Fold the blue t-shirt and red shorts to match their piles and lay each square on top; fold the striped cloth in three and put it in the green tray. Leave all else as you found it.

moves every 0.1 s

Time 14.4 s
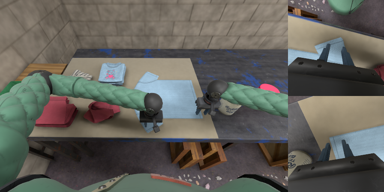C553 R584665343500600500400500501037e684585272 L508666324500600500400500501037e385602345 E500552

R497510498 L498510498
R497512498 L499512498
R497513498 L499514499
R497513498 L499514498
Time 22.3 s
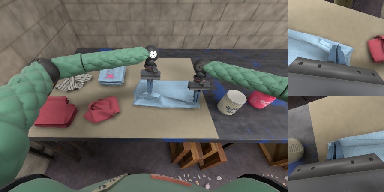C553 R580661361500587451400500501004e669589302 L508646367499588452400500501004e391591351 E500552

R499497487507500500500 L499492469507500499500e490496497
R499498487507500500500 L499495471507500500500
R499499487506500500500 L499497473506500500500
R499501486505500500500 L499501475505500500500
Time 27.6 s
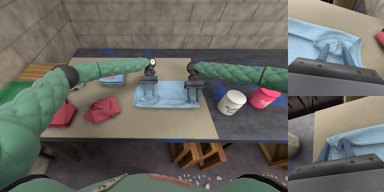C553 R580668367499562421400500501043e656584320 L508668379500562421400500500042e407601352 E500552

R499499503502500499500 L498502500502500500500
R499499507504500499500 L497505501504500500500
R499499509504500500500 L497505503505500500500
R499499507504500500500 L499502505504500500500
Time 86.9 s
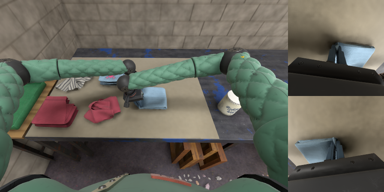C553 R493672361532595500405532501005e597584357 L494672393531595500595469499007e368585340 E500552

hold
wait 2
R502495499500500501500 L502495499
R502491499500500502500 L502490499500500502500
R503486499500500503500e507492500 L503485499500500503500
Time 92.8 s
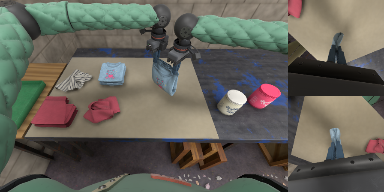C553 R539609369500600500429500429004e657552326 L516608392500600500570500571006e394545359 E500552

R505498506500488500500e500499501 L496498496500488500500e499502500
R504497506500488500500 L496498496500488500500
R504497506501488500500 L497497496500488500500
R505498506500488500500 L497498496500488500500
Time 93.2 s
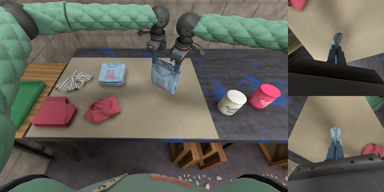C553 R542608373500600500444500417004e658551325 L515608391499600500555500583006e393544358 E500552

R505498507500488500500 L498497496500489499500
R504498507500489500500 L498497495500489500500
R503498506500489500500 L497498495500489500500e503500501
R502497506500489500500 L498498495500489500500
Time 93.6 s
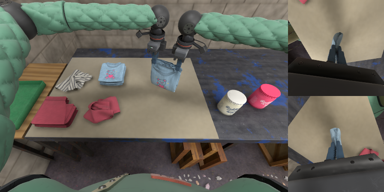C553 R544608376500600500458500409004e658551324 L514608389500600500542500591006e392544358 E500552

R502497506501489499500 L498497495500490500500
R502498506501490499500 L499497495500490500500
R502498505500490500500 L499498496500490500500
R502497505500491500500 L499498496500491500500
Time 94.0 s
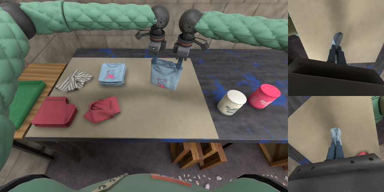C553 R545608379500600500471500404004e658551324 L514608388500600500529500596006e392543358 E500552

R501497505500491500500 L499498496500492500500
R501497505500492500500 L499497496500492500500
R501498505500492500500 L499498496500492499500
R501498505500492500500 L499498496500492499500
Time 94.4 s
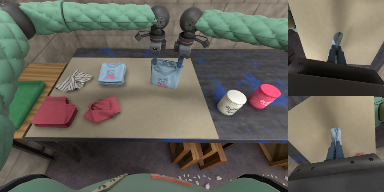C553 R546608381500600500481500402004e658551324 L514607387500600500519500598006e392543357 E500552

R500498504500493500500 L499498496500493500500
hold
R499498500501498499500 L499499498500498500500
hold
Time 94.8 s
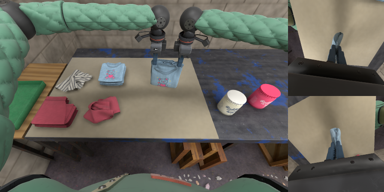C553 R546608383500600500488501401004e658551324 L514607386500600500512500599006e391544357 E500552

R499498499500499500500
Re498500503 L499498499
hold
hold
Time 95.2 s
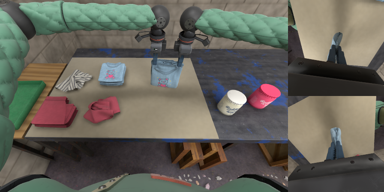C553 R546607383500600500488500401004e658550324 L514607386500600500512500599006e392544357 E500552

hold
hold
R498498498 L498498498
R497498498 L497498498501500500500
hold
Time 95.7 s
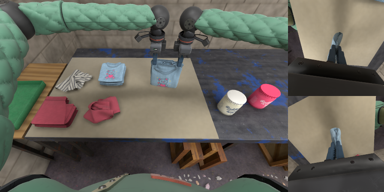C553 R546607382500600500488500401004e658550324 L514607386500600500512500599006e391543357 E500552

hold
hold
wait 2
R499498500500498500500 L499498498500498500500
R500498502500495500500 L499498497500495500500
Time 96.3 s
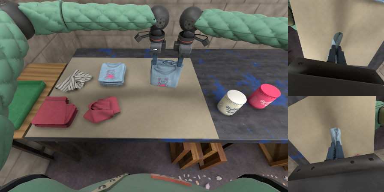C553 R546607383500600500489500401004e658550324 L514607386500600500511500599006e391543357 E500552

R500498503500494500500 L499498496500494500500
R500498503500494500500 L500498497500494500500e505500502
R500498503500495500500 L500498497500495500500
R500498502500495499500 L500498497500496500500
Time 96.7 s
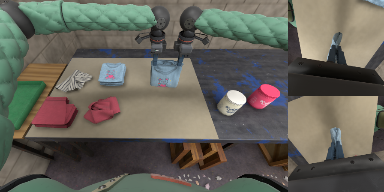C553 R546608384500600500497500400004e658551324 L514608385500600500503500600006e391543357 E500552

R499499501 L499499497500497500500
hold
hold
hold
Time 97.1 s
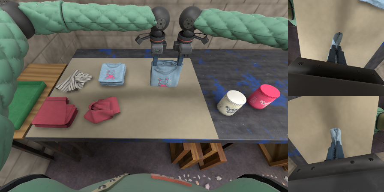C553 R546608385501600500499500400004e657551325 L514608385500600500501500600006e391543357 E500552

hold
hold
B501505500
B502515500
B502522500
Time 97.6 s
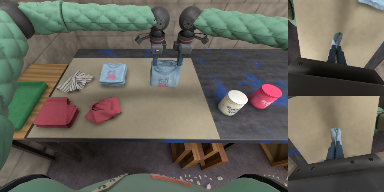C553 R545608385500600500499500400004e656551325 L513608385499600500501500600006e390543357 E500552

R494498499 B502519500
hold
hold
B500502500
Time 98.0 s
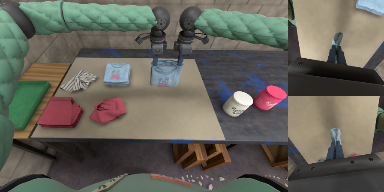C553 R547608385501600500499500400004e660551324 L515608385500600500501500600006e394543357 E500552

B500503500
B500503500
B501504500
B501505500
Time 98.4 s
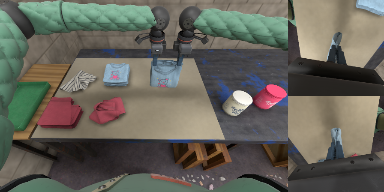C553 R546608385500600500499500400004e656551325 L514608385499600500501500600006e391543357 E500552

B501507500
B501507500
B501508500
B500508500
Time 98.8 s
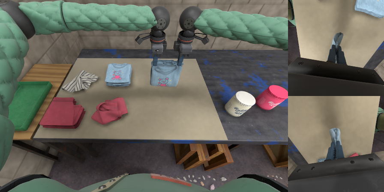C553 R547608385500600500499500400004e658551325 L514608385499600500501500600006e392543357 E500552

B501509500
B501509500
B501510500
B501511500
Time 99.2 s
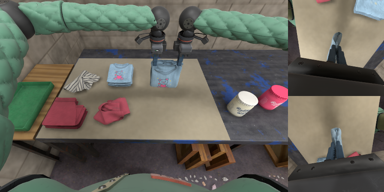C553 R546608385501600500499500400004e657551325 L514608385500600500501500600006e392543357 E500552

B501511500
B501511500
B502511500
B502511500
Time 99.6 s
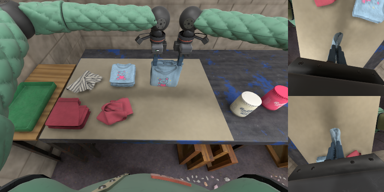C553 R547608385501600500499500400004e658551325 L514608385500600500501500600006e392543357 E500552

B501512500
B501512500
B501511500
B501510501
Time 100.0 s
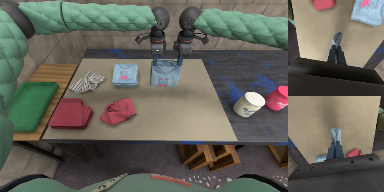C553 R546608385501600500499500400004e658551325 L514608385500600500501500600006e392543357 E500552

B501510501
B501510500
B501510500
B501509500
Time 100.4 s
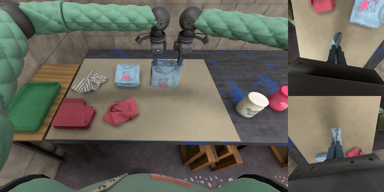C553 R546608385500600500499500400004e658551325 L514608385499600500501500600006e392543357 E500552

B501508500
B501507500
B501507500
B501506500
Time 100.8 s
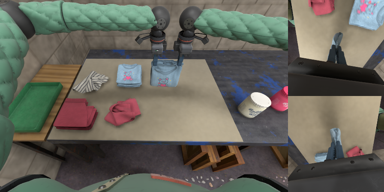C553 R547608385501600500499500400004e658551325 L514608385500600500501500600006e392543357 E500552

B501505500
B500504500
B500503500
hold
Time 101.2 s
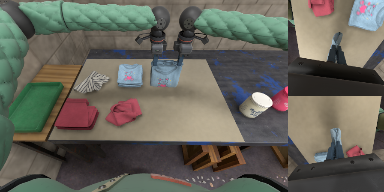C553 R547608385501600500499500400004e658551325 L514608385500600500501500600006e392543357 E500552

hold
hold
hold
hold
hold
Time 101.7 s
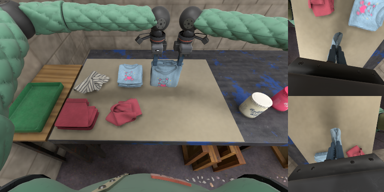C553 R547608385501600500499500400004e657551325 L514608385500600500501500600006e392543358 E500552

hold
hold
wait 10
R493499500 L493499500
R487499502 L486499502
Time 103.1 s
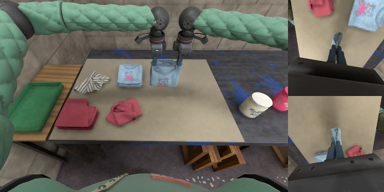C553 R546608385500600500499500400004e657551326 L514608385499600500501500600006e391543357 E500552

R480498503 L480499504
R477498504 L477499504
R473499505 L474499504
R471499506 L471499505
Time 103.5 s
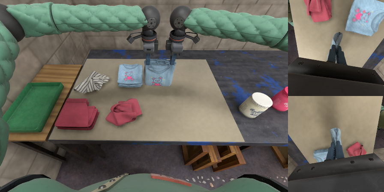C553 R537608387501600500499500400004e650552332 L505608387500600500501500600006e384544354 E500552

R468498506e472501523 L468499506500499500500e479502490
R467498506501499500500e471500522 L466499506e476500488
R464498506e468503524 L463498507
R463500506e466505524 L463499507
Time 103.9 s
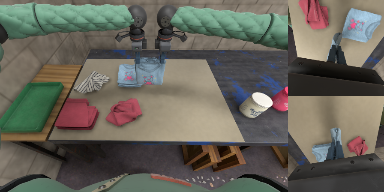C553 R523608391501600500500500400004e640551340 L490608391500600500500500600006e373543349 E500552

R462500507e464504524 L462500507
R462500507e465504522 L463501506
R463499506500499501500e464504521 L463500506
R465499505e465505519 L465499505
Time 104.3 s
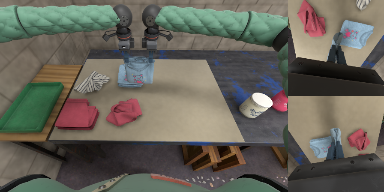C553 R509609393501600500500500400004e627552349 L477609393500600500500500600006e362544341 E500552

R468501505e467505517 L468501504
R471501505 L471500505
R476501504 L475501505
R479501504 L478501505
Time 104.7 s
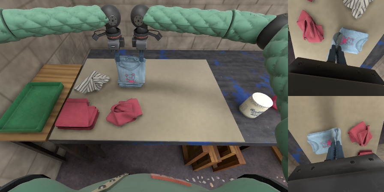C553 R496610396500600500500500400004e617552354 L463610396500600500500500600006e354545335 E500552

R483503504 L483503504
R487504503 L487504503
R494502501 L494502501
R499500500
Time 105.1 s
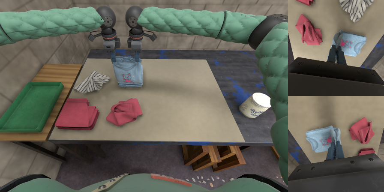C553 R491611398500600500500500400004e611553356 L459612397500600500500500600006e351546332 E500552

hold
hold
hold
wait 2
R502498499 L502498499
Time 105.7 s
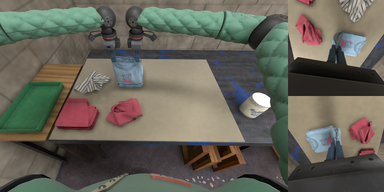C553 R491612398500600500500500400004e611553357 L459611398500600500500500600006e351546332 E500552

L502498499
L502498499
hold
hold
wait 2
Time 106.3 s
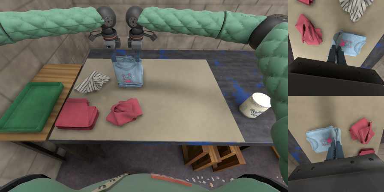C553 R491611398500600500500500400004e611553356 L459611398500600500500500600006e351546333 E500552

R501503499499500500500 L501503499499500500500
R501507500498500500500 L501507500498500500500
R501510501497500500500 L501509501497500500500
R501509502496500500500 L501508503496500500500
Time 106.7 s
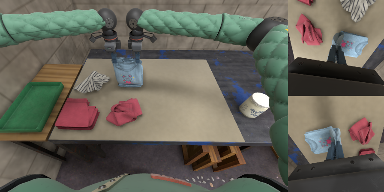C553 R491615398500600497500497400004e610555357 L459615398500600497500503600006e352548333 E500552

R501506504496500500500 L501506504496500500500
R501503506496500500500 L501503506496500500500
R501501510496499500500e489502504 L501501510496499500500
R502500513495499500500 L502500513495499500500
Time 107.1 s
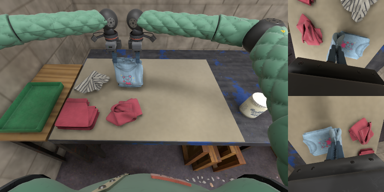C553 R491616402500600490500490400004e608556357 L459616402500600490499510600006e354549335 E500552

R502499517494500500500e490503503 L502500516494500500500e519502515
R501501518494500500500e483510505 L501500519494500500500
R501502519495500500500e480511506 L501501519495500501500
R501503518495500500500e480507506 L501502518495500501500
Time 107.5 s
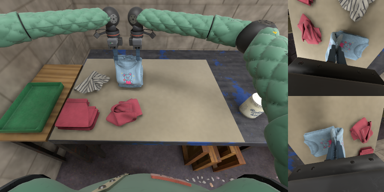C553 R491618410500598482500482402004e604558359 L459618410500598482499518598006e360549340 E500552

R502504519495500500500 L501504519495500500500
R501504519495500500500 L501504520495500500490
R501505519494500500500 L501505519495500500500
R501507519494500500500 L502507519495500500500
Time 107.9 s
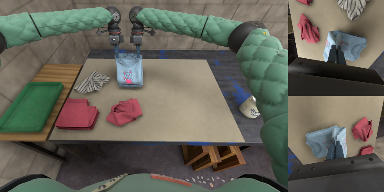C553 R492620417500597475500475403004e598560360 L459620417500597475500525597005e367551344 E500552

R501508519495500500500 L501508519495500500500
R501509519496500500500 L501509519495500501500
R502511519496500500500 L501511519496500501500
R502513518496500500500 L502513518496500500500
